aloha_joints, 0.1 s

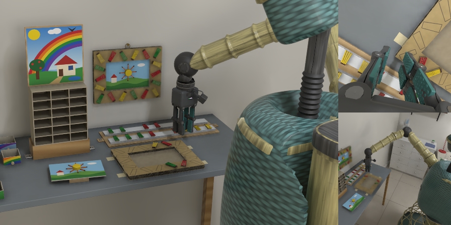R joints 122 29 43 93 120 61 33, 808 -165 844, 0 1 -100, -21 98 1, 30. Torso joints 515. Base. Camera -745 789 1641, 80 -46 -38, -49 -87 4
[2.131, 0.500, 0.744, 1.630, 2.101, 1.067, 0.576, 0.27, 0.515, 0.000, 0.000, 0.000]

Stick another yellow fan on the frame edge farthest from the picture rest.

[2.127, 0.538, 0.708, 1.568, 2.118, 1.078, 0.638, 0.27, 0.516, 0.000, 0.000, 0.000]
